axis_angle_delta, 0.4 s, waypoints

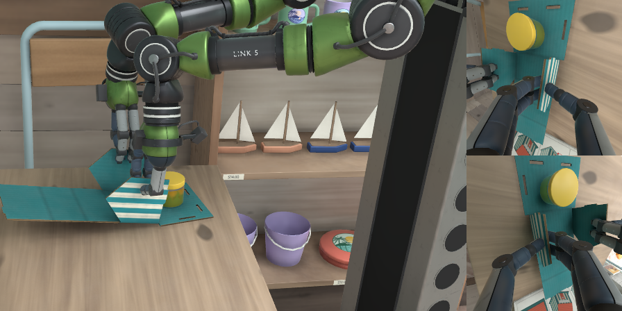R 478 -166 841, 6 40 -92, -3 92 40, 0, tips 0 -7 143, 12 6 146, -12 6 146. L 478 -42 840, 6 -40 -92, 2 92 -40, 0, tips 0 8 143, 12 -5 146, -12 -5 146. Base. Camera 802 922 1384, -41 -81 -43, -90 42 8

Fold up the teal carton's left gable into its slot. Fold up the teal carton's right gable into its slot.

right position: -2.0 0.0 0.4; rotation: 0.01 -1.00 0.00 19.8; thumb: 0.0 2.5 -1.5; index: 0.0 -2.3 -1.3; middle: 0.0 -2.3 -1.3
left position: -2.1 0.0 0.4; rotation: -0.02 -1.00 0.00 19.7; thumb: 0.0 -2.4 -1.5; index: 0.0 2.3 -1.4; middle: 0.0 2.2 -1.3
base: 0.0 0.0 0.0
